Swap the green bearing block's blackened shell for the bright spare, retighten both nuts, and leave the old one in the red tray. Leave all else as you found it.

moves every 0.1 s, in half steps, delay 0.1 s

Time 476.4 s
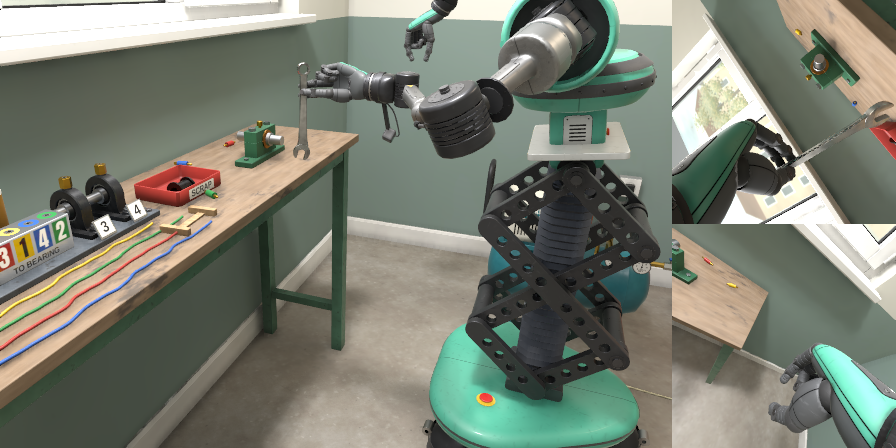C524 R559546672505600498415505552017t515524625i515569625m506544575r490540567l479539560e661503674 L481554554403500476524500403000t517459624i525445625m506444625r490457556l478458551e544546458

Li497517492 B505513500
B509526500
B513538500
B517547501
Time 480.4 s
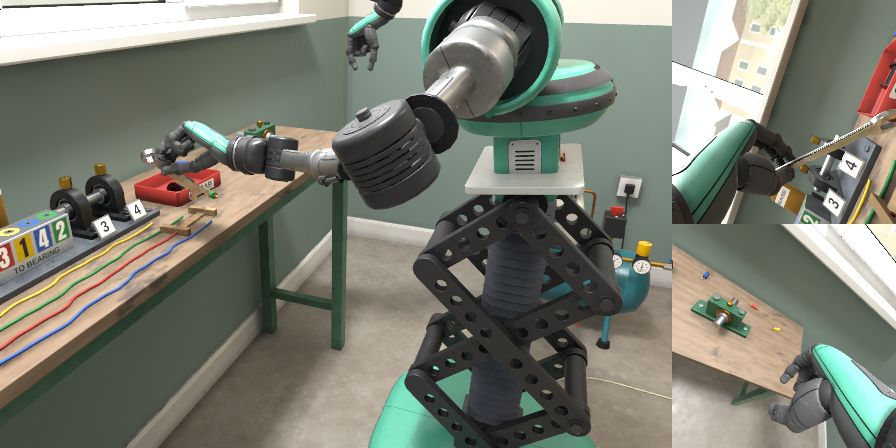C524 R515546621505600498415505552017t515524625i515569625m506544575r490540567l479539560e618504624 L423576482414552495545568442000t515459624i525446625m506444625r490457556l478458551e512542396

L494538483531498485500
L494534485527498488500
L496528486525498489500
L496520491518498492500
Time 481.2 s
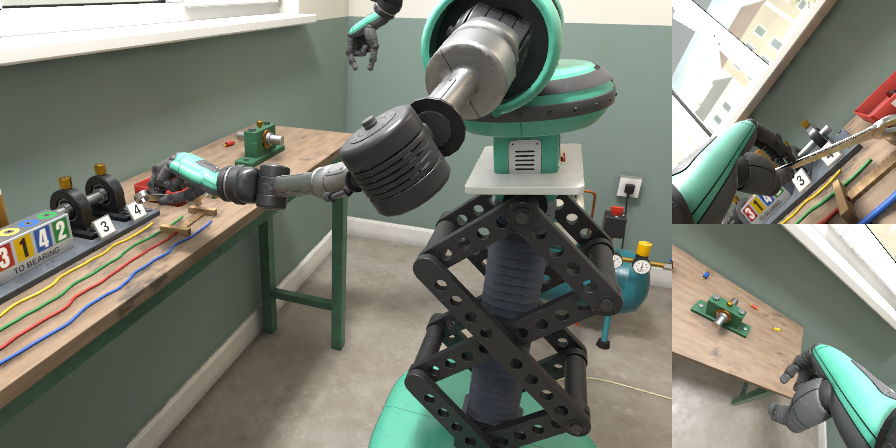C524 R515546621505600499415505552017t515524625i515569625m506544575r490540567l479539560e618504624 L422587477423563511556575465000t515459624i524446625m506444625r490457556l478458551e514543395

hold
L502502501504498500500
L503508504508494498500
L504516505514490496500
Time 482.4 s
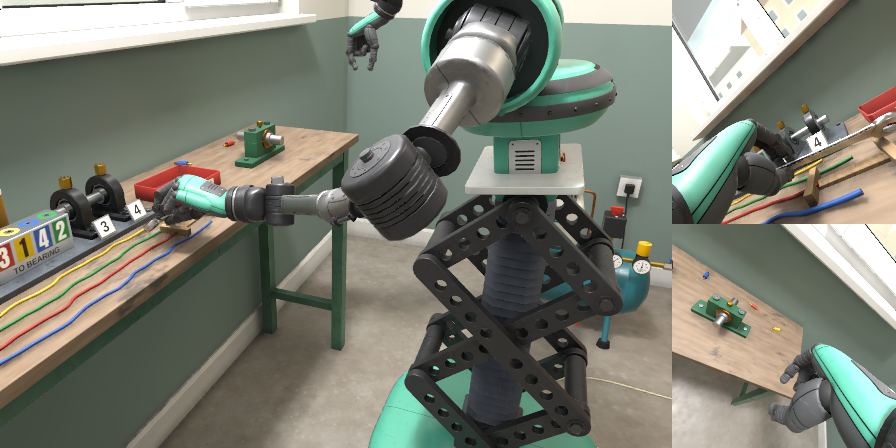C524 R515546621505600498415505552017t515524625i515569625m506544575r490540567l479539560e618504624 L423598478427566517566575492000t515459624i524446625m506444625r490457556l478458551e515552400

L500512500508500498500
L500508500e497498501
L500508500504500497500t503472486
L499508497504500497500
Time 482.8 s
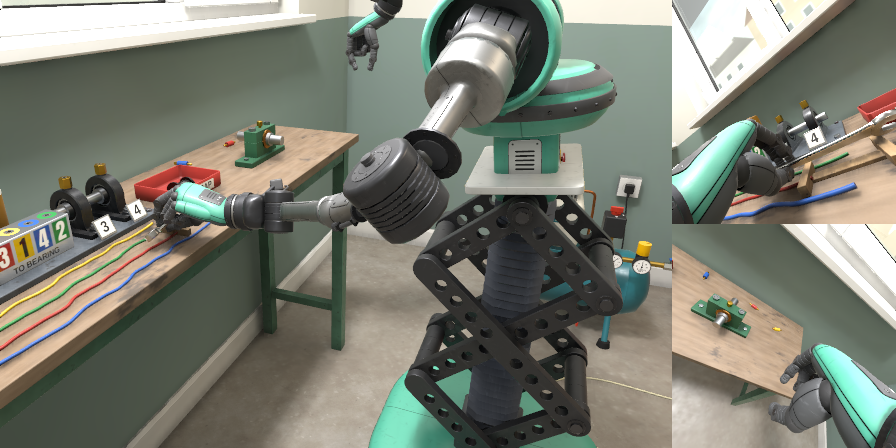C524 R515546621505600499415505552017t515524625i515569625m506544575r490540567l479539560e618504624 L423601478429567521568574496000t515459624i524446625m506444625r490457556l478458551e515553400

L501510498504500497500
L500506500503500499500
hold
L500500500
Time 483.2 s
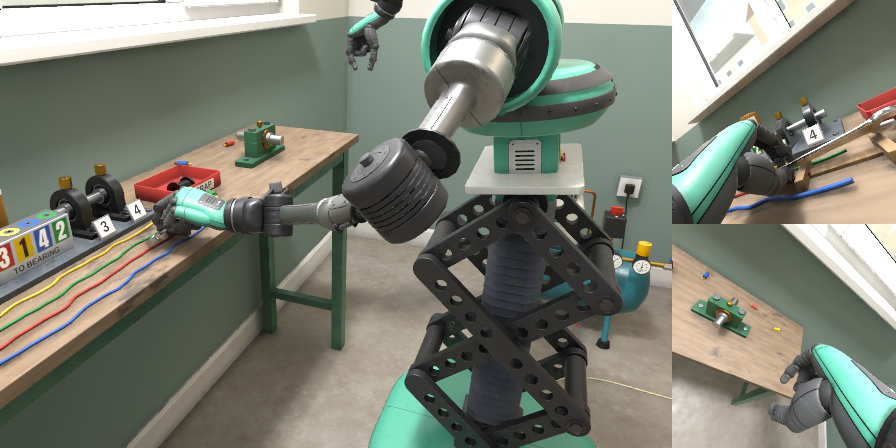C524 R515546621505600498415505552017t515524625i515569625m506544575r490540567l479539560e618503624 L423603478429567523568573498000t515459624i524446625m506444625r490457556l478458551e515554400

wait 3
L500502500
hold
hold
Lt503479491i497511495m499510495
Lt501493498i499504499m500504499
Lt500501500i500499500m500499500
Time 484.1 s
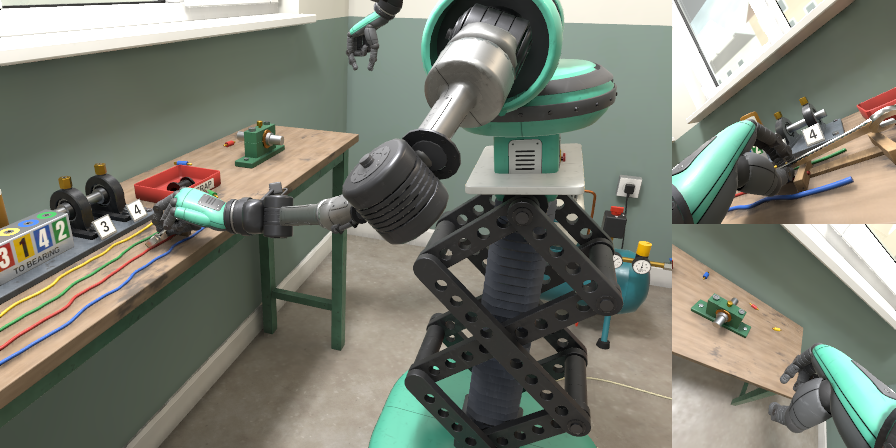C524 R515546621505600498415505552017t515524625i515569625m506544575r490540567l479539560e618503624 L423603478429567523568573498000t515459624i525446625m506443625r490457556l478458551e515554401

Lt500501500i500499500
L500502500t500501500i500498500m500498500
Lt500501500i500498500m500498500
Lt500505500i500494500m500495500r500501501l500501501
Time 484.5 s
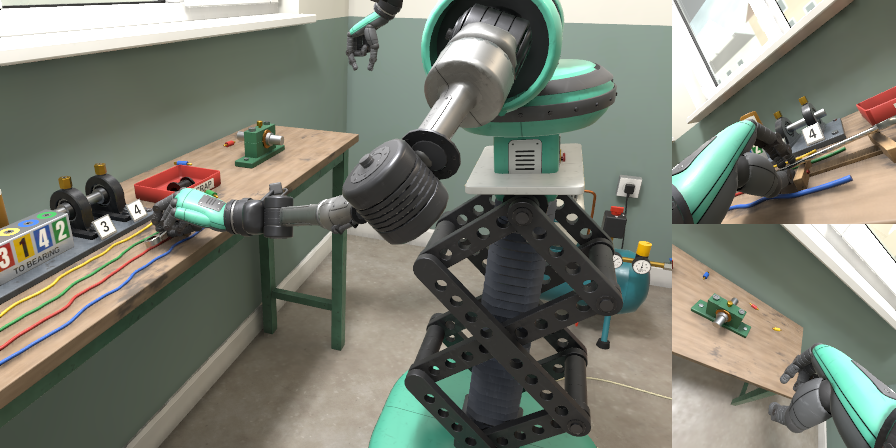C524 R515546621505600498415505552017t515524625i515569625m506544575r490540567l479539560e618504624 L423603478429567523569573498005t515463625i525443625m506441626r490457556l478458551e515554401

Lt500506499m500495499r500501502l500500503
Lt500507499i499496500r500502506l500501503
Lt500507500m500499500r500501504l501502506
Lm500502500
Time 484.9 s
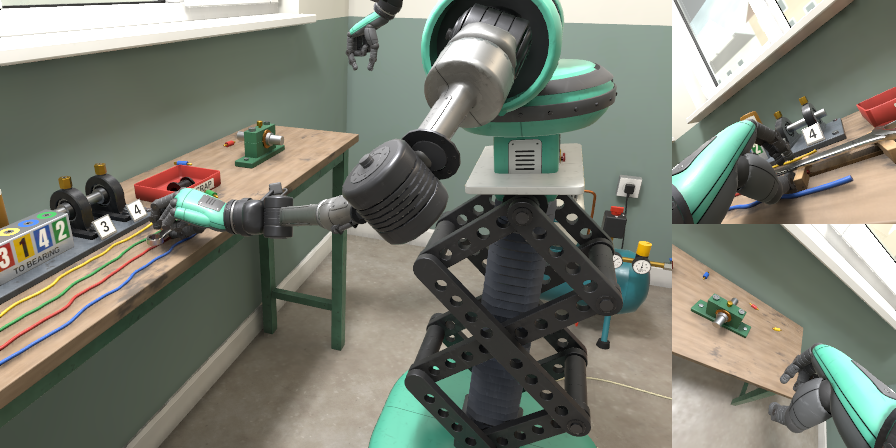C524 R515546621505600498415505552017t515524625i515569625m506544575r490540567l479539560e618503624 L423603478429567523568573498015t515467623i524438625m506436625r490459560l478459554e515554401

Lt500506501r500502503l500500503
L502498501r500502503l500500502
L503498499r500501503
L503498499t500505502
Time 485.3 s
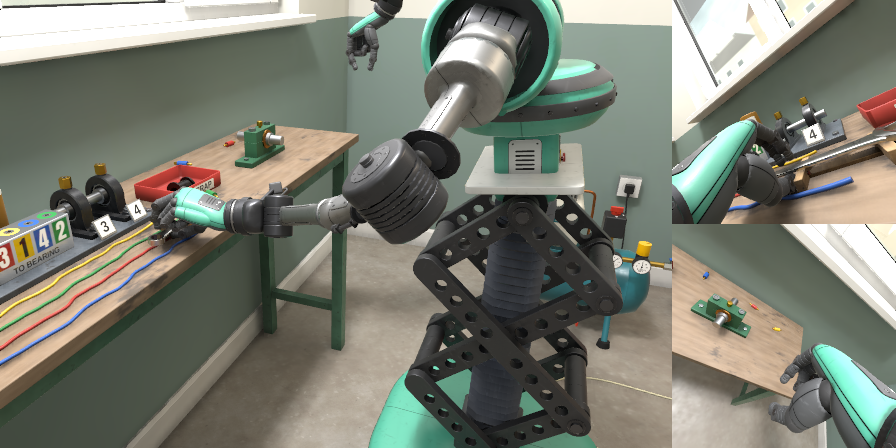C524 R515546621505600499415505552017t515524625i515569625m506544575r490540567l479539560e618503624 L423603478429567523568573498016t515469623i524438625m506438625r490461564l478461559e515554401

L503498499r500499501l501500501
L504498497r500499501
L506500497r500499501
L509500496
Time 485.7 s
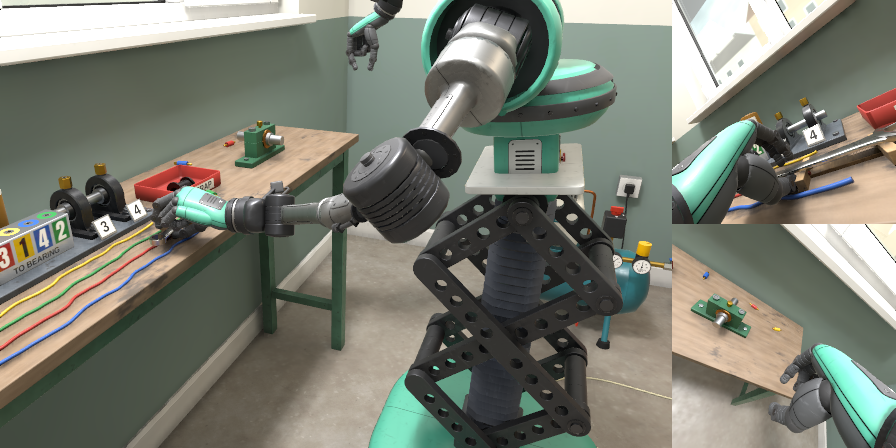C524 R515546621505600498415505552017t515524625i515569625m506544575r490540567l479539560e618503624 L424602478429567523568573498017t516470624i524438625m506438625r490460565l479461560e515553400

L511500497
L514500496t499503501
L516500495
L519498495
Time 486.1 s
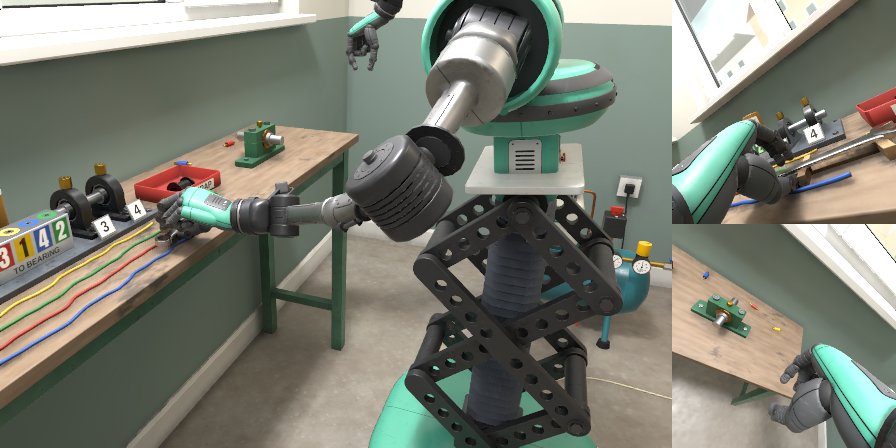C524 R515546621505600498415505552017t515524625i515569625m506544575r490540567l479539560e618503624 L426602477429567523568573498017t516470625i524438625m506438625r490460566l479461560e516552399

L523496492
L524494493
L516496495t499501500
Lt499499500
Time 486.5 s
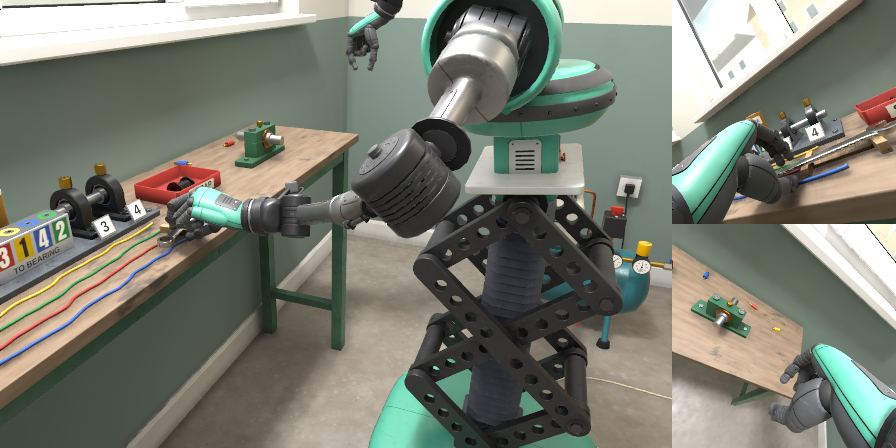C524 R515546621505600498415505552017t515524625i515569625m506544575r490540567l479539560e618503624 L431602476429567523569573498019t515472625i524438625m506438625r490460566l479461560e517550397

Lt500497499
hold
L500498500
L504494497
L508490498
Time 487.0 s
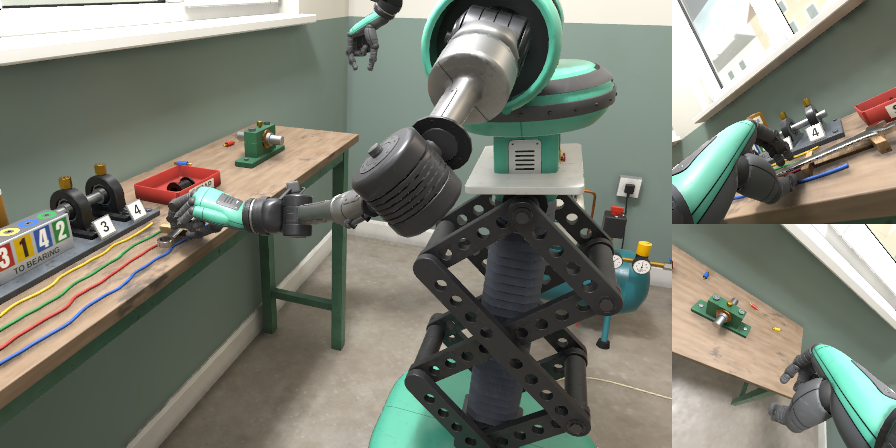C524 R515546621505600498415505552017t515524625i515569625m506544575r490540567l479539560e618503624 L431601476429567523569573498016t515469624i524438625m506438625r490460566l479461560e517550396

L516484495
L520474493
L517456494
L513442498
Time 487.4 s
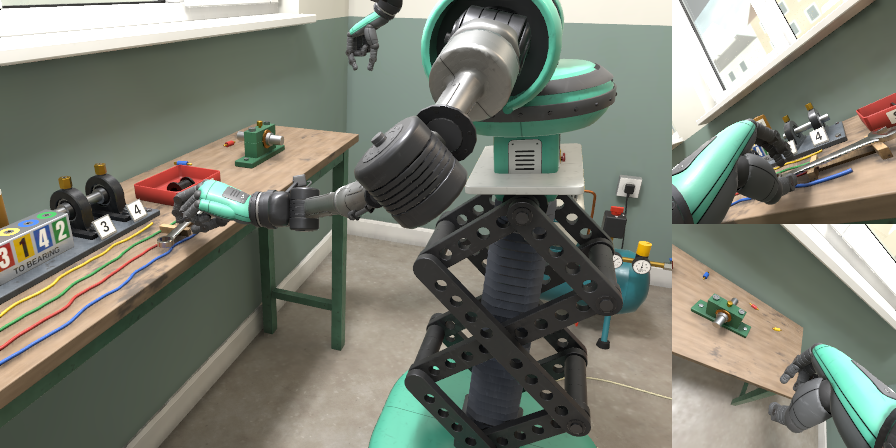C524 R515546621505600498415505552017t515524625i515569625m506544575r490540567l479539560e618503624 L435595474429567523569573498016t515469624i524438625m506438625r490460566l479461560e518544393

L507432499
L504432500500502500500
L503446499
L503466499
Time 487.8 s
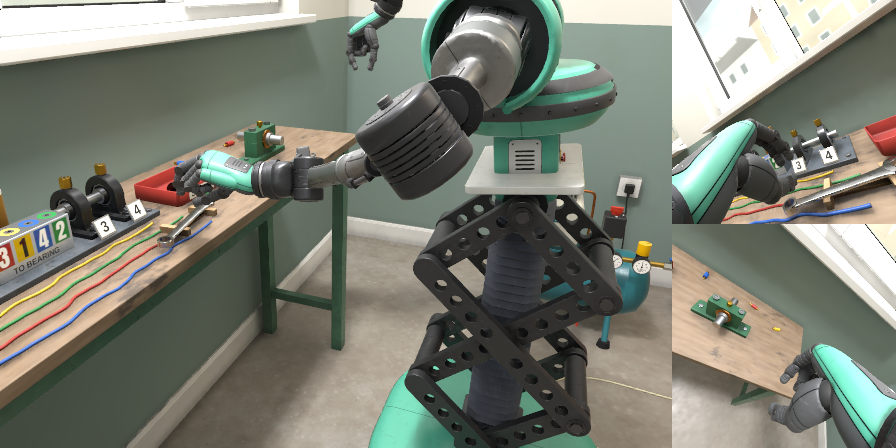C524 R515546621505600498415505552017t515524625i515569625m506544575r490540567l479539560e618503624 L436583474429567524568573498016t515469624i524438625m506438625r490460566l479461560e518536391

L500484500
hold
hold
hold
Lt500501500i500498501
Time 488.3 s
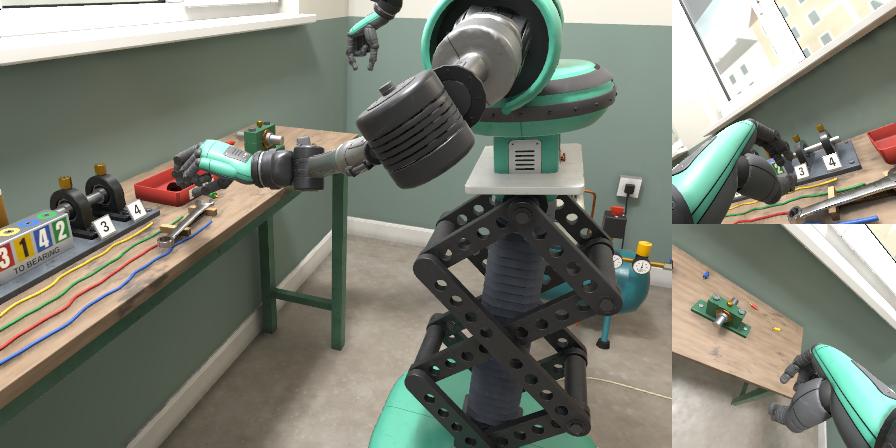C524 R515546621505600498415505552017t515524625i515569625m506544575r490540567l479539560e618504624 L436580474429567524568573498016t515469624i524438625m506438625r490460566l479461560e518533390

Lt500510502i499487503m499506496
Lt500525503i498472503m499518477
Lt500534500i495465499m500517461
Lt501532496i493471495m501511462
Lm501501475
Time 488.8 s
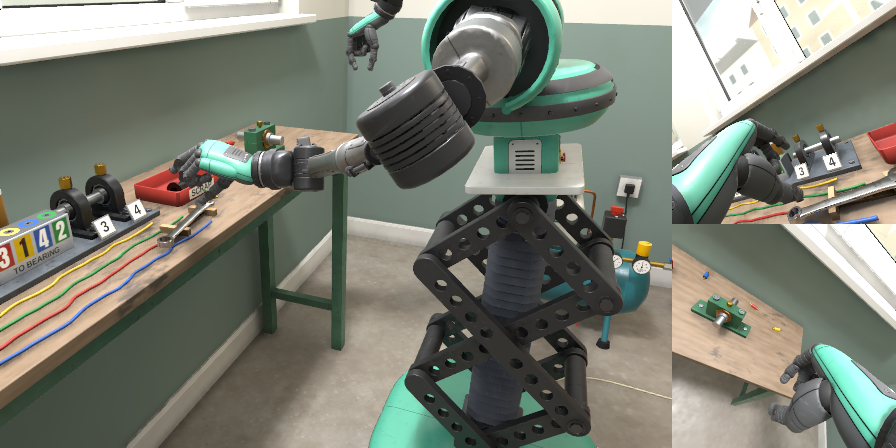C524 R515546621505600498415505552017t515524625i515569625m506544575r490540567l479539560e618503624 L436580474429567524568573498044t515492627i522410628m505455600r490460566l479461560e518533390

Li496494498
Lm500499495
hold
hold
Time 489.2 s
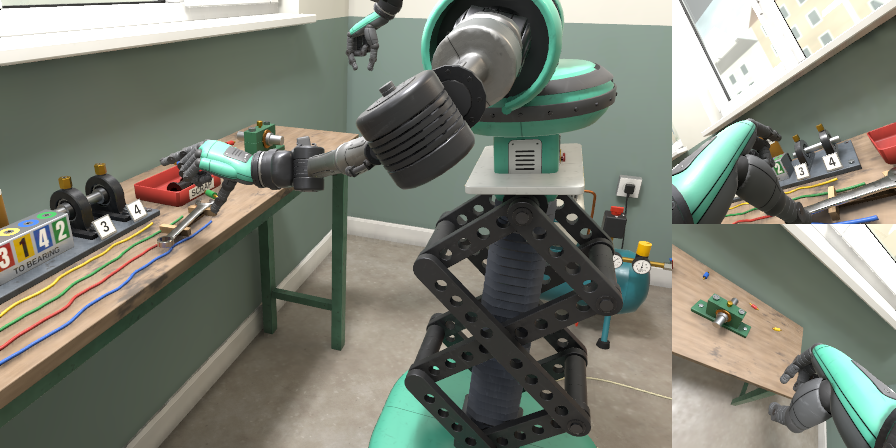C524 R515546621505600499415505552017t515524625i515569625m506544575r490540567l479539560e618503624 L436580474429567524568573498071t516512623i515395624m506456575r490460566l479461560e518533390

hold
L502498505502498497500t499496501i500506502
L500498512504494493500t499488502i500512502
L500498525506488490500t500484501i500515501
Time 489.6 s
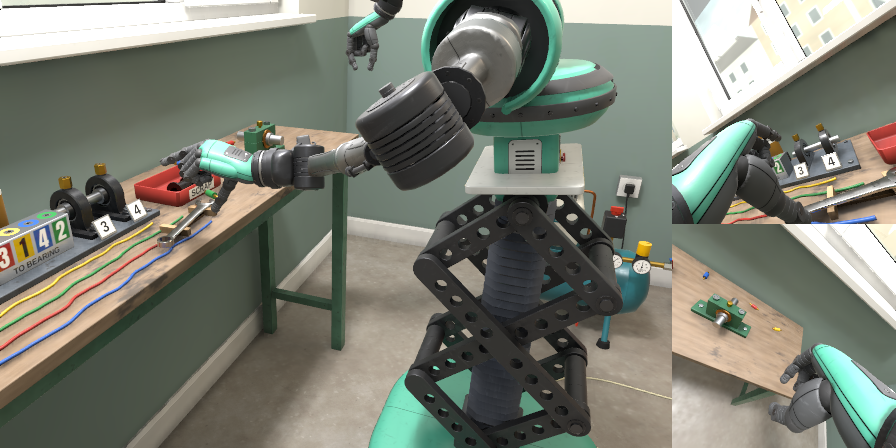C524 R515546621505600499415505552017t515524625i515569625m506544575r490540567l479539560e618503624 L436580475430568523570572500068t515510623i515398625m506456574r490460566l479461560e518534390

L497498537509482484500t500487501i500511500
L498498549510476478500t500490500i500510500e473574544
L499496555512474475500t500489500i500511500e464576560
L500496557512474475500t500489500i500511500
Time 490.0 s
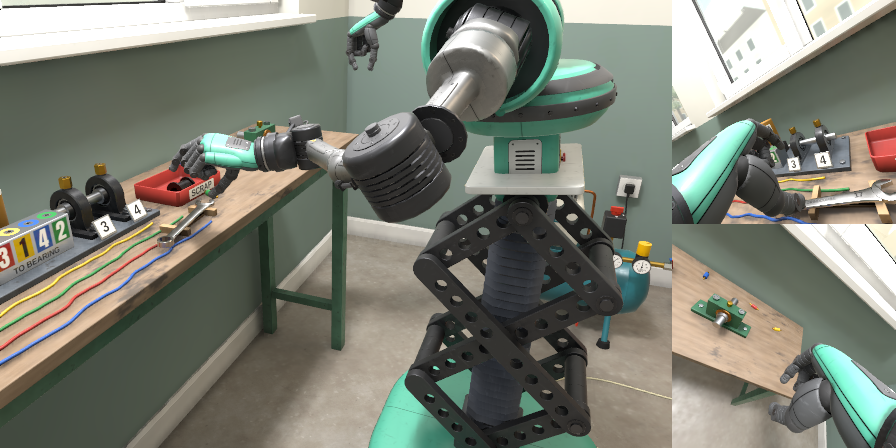C524 R515546621505600499415505552017t515524625i515569625m506544575r490540567l479539560e618503624 L436580483436575519577562515042t515493625i515415626m506456574r490460566l479461560e514545396

L498498556513474473500t500490500i500511500
L498498556513474473500t500491500i500511500
L498498556512474475500t500491500i500506500
L497498558512474475500t500499499i500504499
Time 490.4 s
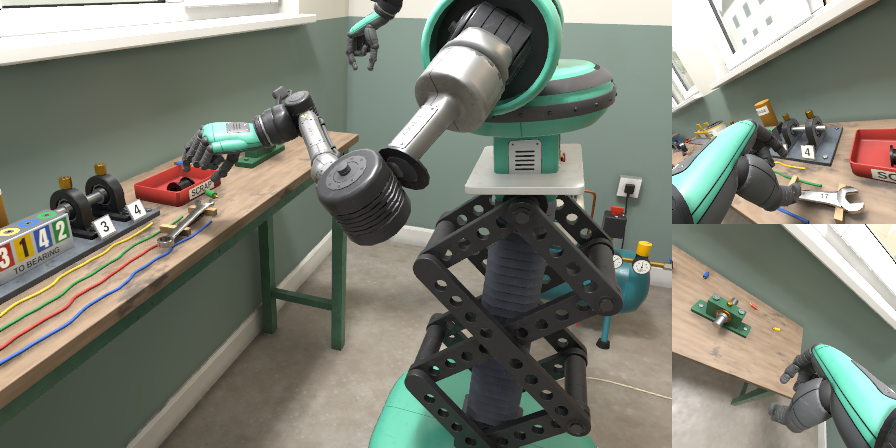C524 R515546621505600499415505552017t515524625i515569625m506544575r490540567l479539560e618504624 L436580495449584515583544535022t515480625i515429626m506456574r490460566l479461560e507560413

L497498558512474475500t501489497i502515496m500500498r500500499l500500498
L497498555512474475500t500497500i500502500m501500500r500500501l500501500
L496500553512476475500t501491499i501507499m500500499r500500499l500500499
L495508550510478478500t500503501i499494501m500500501r500500501l500500501e482502582
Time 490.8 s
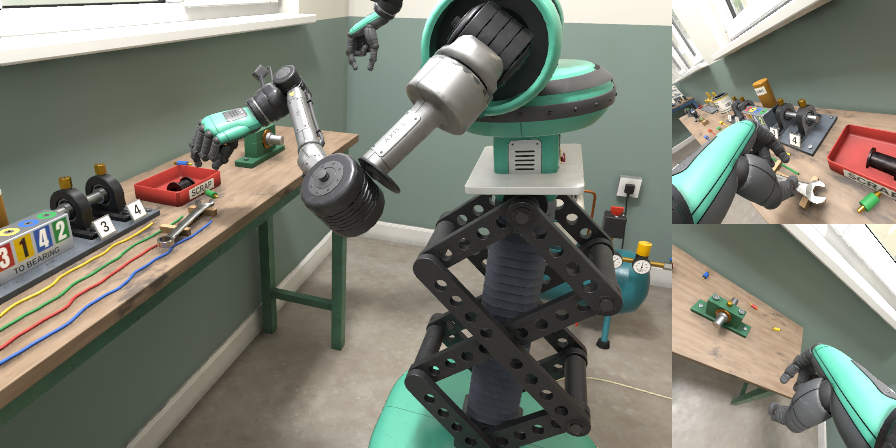C524 R515546621505600499415505552017t515524625i515569625m506544575r490540567l479539560e618504624 L435580507462592514580525554011t515473624i516436624m507456573r490460566l479461559e500568434

L492518546508482482500t500502501i499496501e486498570
L490526543507484483500t499504501
L489534540508486486500
L487536539506488490500
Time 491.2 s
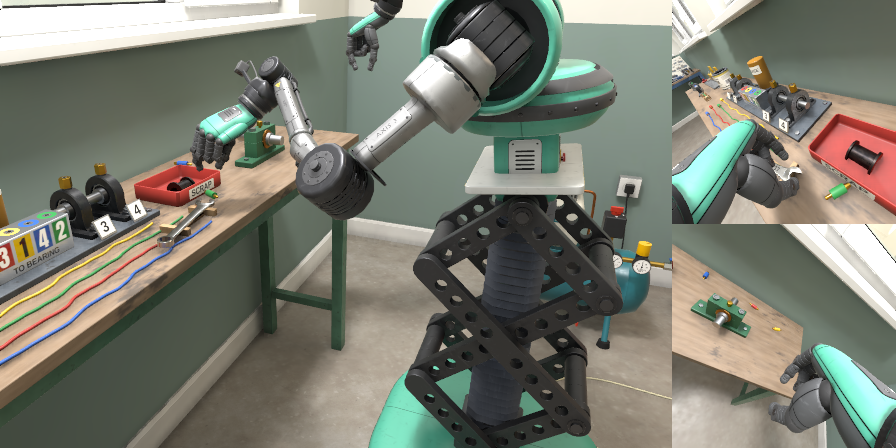C524 R515546621505600499415505552017t515524625i515569625m506544575r490540567l479539560e618504624 L434584517473595515575510565015t515474625i515432626m506456574r490460566l478461560e497568450

L487536536506490490500
L488534534506490490500
L491528529505490491500
L493520521503494495500
